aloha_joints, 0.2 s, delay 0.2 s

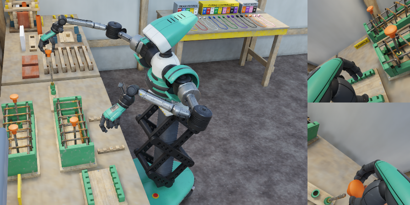R joints 117 65 -101 56 95 -64 -4, 599 -553 306, 0 0 -100, 99 -11 0, 36, tips 15 20 124, 24 70 126, 6 71 125, -10 43 56, -22 42 51. L joints 88 82 -67 125 71 -78 47, 462 300 274, 0 0 -100, -100 -6 0, 41, tips 15 -19 125, 24 -74 125, 6 -74 126, -9 -40 65, -21 -39 60. Torso joints 267. Base. Camera 878 1527 1284, -38 -74 -55, -91 41 7
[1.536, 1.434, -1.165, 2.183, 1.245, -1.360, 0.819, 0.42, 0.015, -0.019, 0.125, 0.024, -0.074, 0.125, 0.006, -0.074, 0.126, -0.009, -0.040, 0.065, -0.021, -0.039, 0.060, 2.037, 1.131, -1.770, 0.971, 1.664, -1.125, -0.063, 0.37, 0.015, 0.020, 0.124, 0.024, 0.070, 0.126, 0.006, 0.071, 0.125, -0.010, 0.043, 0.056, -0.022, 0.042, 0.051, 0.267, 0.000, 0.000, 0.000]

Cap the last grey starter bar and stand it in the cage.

[1.536, 1.434, -1.164, 2.183, 1.246, -1.361, 0.819, 0.42, 0.015, -0.019, 0.125, 0.023, -0.074, 0.125, 0.006, -0.074, 0.126, -0.009, -0.040, 0.066, -0.021, -0.039, 0.059, 2.065, 1.122, -1.821, 0.944, 1.697, -1.112, -0.086, 0.22, 0.016, 0.041, 0.119, 0.023, 0.059, 0.123, 0.005, 0.060, 0.122, -0.010, 0.042, 0.056, -0.022, 0.042, 0.051, 0.267, 0.000, 0.000, 0.000]
